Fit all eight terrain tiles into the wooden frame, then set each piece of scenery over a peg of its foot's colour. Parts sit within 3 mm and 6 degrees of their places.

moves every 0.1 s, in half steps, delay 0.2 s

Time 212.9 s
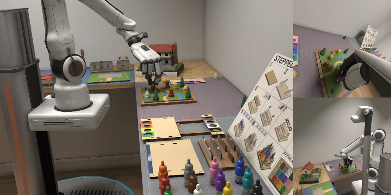C518 R503602627502600502571500430006t521553676i534581678m509578678r486561579l469559572e411482587

R499508498
R499506498
hold
hold
hold
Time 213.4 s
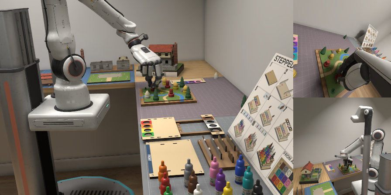C518 R503604627502600502571500430006t520553676i534581678m509578678r486561579l469559572e412482588

Rt501504499i499497499m500498499
Rt500499500i500499500m500499500
Ri500501500m500501500
Rt500499500i500502500m500502500
Rt500499500i500503500m500503500
Rt500497500i500503500m500504500
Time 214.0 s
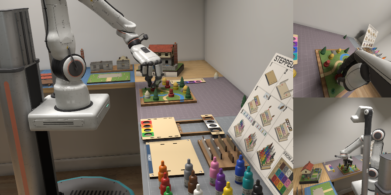C518 R503604627502600502571500430008t520551677i534582678m509578678r486561579l469559572e412482588

Rt500493500i500507500m500510500r500498505l501498504
Rt501495500i500504500m500508500l500498504
Rm500505500r500498510l501497508
Rr500498507l500499505
Rr500500505l500500505
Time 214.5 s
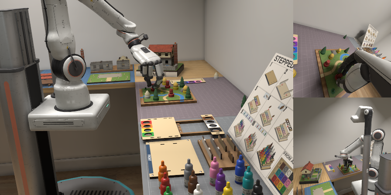C518 R503604627502600502571500430022t521545677i534589678m509588678r486559584l469557576e412482588

Rr500500503l500500502
Rr500500503l501500502
Rl501500502
Rr500499502l501500502
R499484498t500494500i500505500m500505500
R499460498t500491500i500509500m500509500l500499501
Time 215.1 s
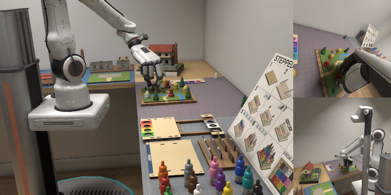C518 R503604627502600502571500430023t521545677i534588678m509589678r486558592l469556582e412482588

R516444508502502499500l500499501
R545444529503506497500
R570462549503508497500
R585484560503510497500
R593498563503512497500
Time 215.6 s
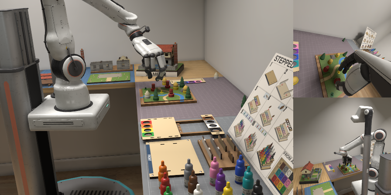C518 R508594630503600503570500429040t521536677i534597678m509597678r486557593l469555584e411482587

R594500565505510496500
R593500563506510493500
R593500563506510493500
R594500565504510494500
R592498566505510491500
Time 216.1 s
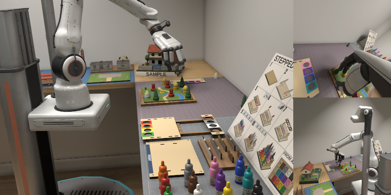C518 R533592648506600506562501422040t521536677i534597678m509598678r486557593l469555584e433485606

R591498564505512491500
R592498561505510491500
R593500563506510493500
R586500562504510494500
R579498556503510492500
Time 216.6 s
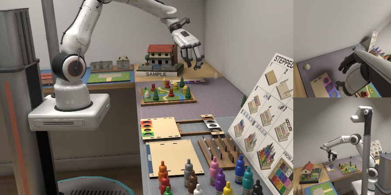C518 R559592667511599508554500416040t521536677i534597678m509598678r486557593l469555584e454498623

R567498548503508492500
R560498540504506494500
R555500538504506494500
R551514535504504494500
R543530530502504495500
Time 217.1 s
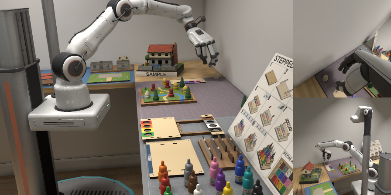C518 R580592681515598508546500411040t521536677i534597678m509598678r486557593l469555584e471519637

R527542517
R509544505
R499526498
hold
hold
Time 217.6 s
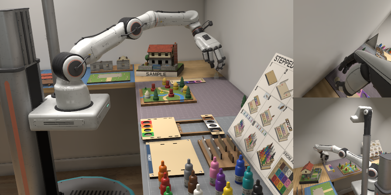C518 R589601688518598509543500410040t521536677i534597678m509598678r486557593l469555584e479538644

hold
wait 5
R497496499
hold
hold
hold
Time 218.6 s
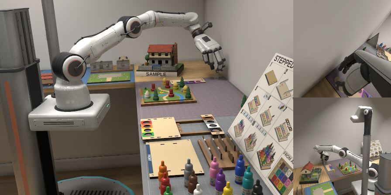C518 R589602688519598509543500410040t521536677i534597678m509598678r486557593l469555584e479537644

R497512497t500506500i500494500m500495500
R497524499502500499500
R497530499t500506500i500494500m500495500
R497528497t500505500i500494500m500495500
R497524497t500504500i500494500m500495500
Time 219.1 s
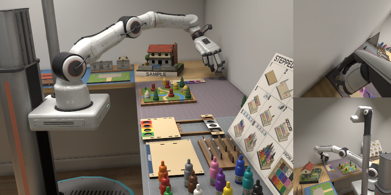C518 R589606688519598510543501410031t521541677i534592678m509593678r486557593l469555584e479537644

R497516499t500504500i500494500m500495500
Rt500504500i500494500m500495500
R497500499t500504500i500494500m500495500
Rt500499500i500496500m500495500
Rt500503499i499498499m500499499
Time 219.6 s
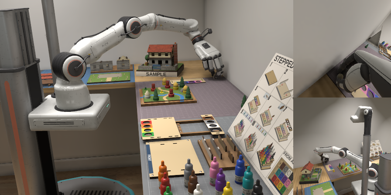C518 R589611688519598510543501410018t521546677i534584679m509586678r486557593l469555584e479538644

Rt501508497i499497498m500498498r500501497l501501498
Rt501513496i499497498m500498498r500500496l501501496
Rt501511497i499496498r500500496
Rm500496499r500500496l501501496
R498492496i499494498m500496498r500500496l501501497
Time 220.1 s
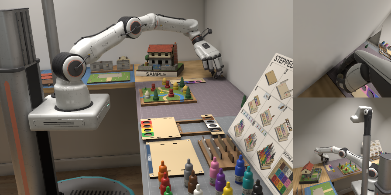C518 R589611688519598510543501410015t522548676i534583678m509585678r486557590l470556582e479538644

R497468497r500501496l501501497
R494440496r500501496l500501497
R476416484
R457414470501504502500i499495499r499501496l500501497
R442442459500506500500
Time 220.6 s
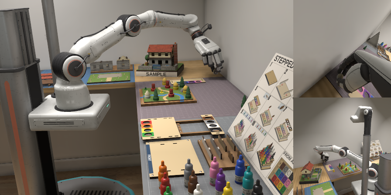C518 R588602688519598510543501410015t521548676i534583678m509585677r486558585l470558577e478535643

R435482453498506501500r499501497l500501497
R429500449499506503500
R419498440501510502500r500502498
R406496430500512500500
R400498426498512501500
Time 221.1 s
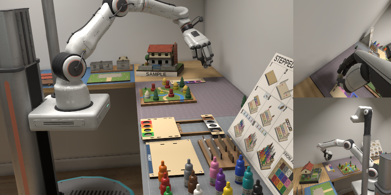C518 R574593677519598510539501408015t521548676i534583678m509586677r486559581l469559573e466511634

R400498426497512503500
R399500427497512503500
R400500426499512503500
R400498426499512503500
R398498425497512503500
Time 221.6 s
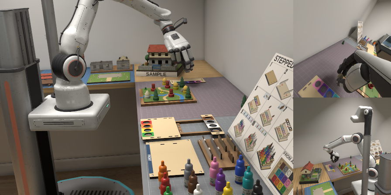C518 R547593657521597508529501404015t521548676i534583678m509586677r486560580l469559573e447493619

R401500428497512503500
R401500428497512503500
R400498426497512503500
R400498426499512503500
R403500428499512503500
